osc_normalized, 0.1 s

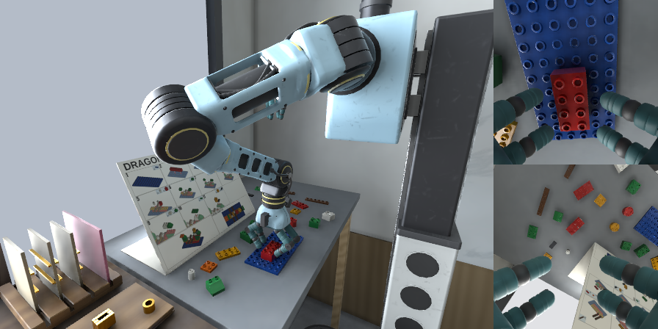R 379 -170 338, -1 -1 -100, -58 82 0, 40, tips 19 -28 113, 19 28 112, -19 28 112, -19 -28 112. L 219 154 23, 2 0 -100, -100 8 -2, 49, tips 19 28 113, 19 -37 119, -19 -28 113, -19 28 112. Base. Camera -45 688 421, 52 -81 -26, -84 -54 0

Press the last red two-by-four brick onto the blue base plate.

[0.006, 0.004, -0.131, 0.008, 0.005, 0.278, 0.28, 0.000, 0.000, 0.000, 0.000, 0.000, 0.000, 0.000, 0.000, 0.000, 0.000, 0.000, 0.000, 0.091, 0.107, 0.016, -0.003, 0.011, -0.002, 0.26, 0.000, 0.000, 0.000, 0.000, 0.000, 0.000, 0.000, 0.000, 0.000, 0.000, 0.000, 0.000, 0.000, 0.000, 0.000]
